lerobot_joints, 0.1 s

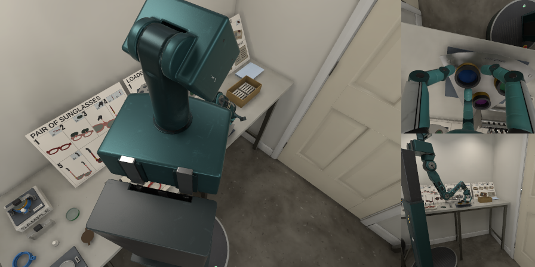R joints 5 17 106 -28 -93 -142, 497 -85 57, 0 0 -100, -62 78 0, 57, tips 0 -38 151, 32 18 152, -31 18 152. Torso joints 714. Base. Camera -200 -91 965, 56 10 -82, 20 -98 2
{"j1.pos": 4.7, "j2.pos": 17.4, "j3.pos": 105.9, "j4.pos": -27.8, "j5.pos": -92.9, "j6.pos": -142.4, "grip.pos": 39, "thumb_x.pos": 0.0, "thumb_y.pos": -37.8, "thumb_z.pos": 151.4, "index_x.pos": 31.8, "index_y.pos": 18.4, "index_z.pos": 151.7, "middle_x.pos": -31.4, "middle_y.pos": 18.1, "middle_z.pos": 151.6, "t1.pos": 714.4, "forward.pos": 0.0, "left.pos": 0.0, "turn_left.pos": 0.0}

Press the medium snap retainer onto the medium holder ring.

{"j1.pos": 4.7, "j2.pos": 17.4, "j3.pos": 106.0, "j4.pos": -27.8, "j5.pos": -92.9, "j6.pos": -142.4, "grip.pos": 43, "thumb_x.pos": 0.0, "thumb_y.pos": -39.5, "thumb_z.pos": 152.9, "index_x.pos": 34.6, "index_y.pos": 20.5, "index_z.pos": 151.8, "middle_x.pos": -34.6, "middle_y.pos": 19.5, "middle_z.pos": 151.6, "t1.pos": 714.4, "forward.pos": 0.1, "left.pos": 0.0, "turn_left.pos": 0.0}
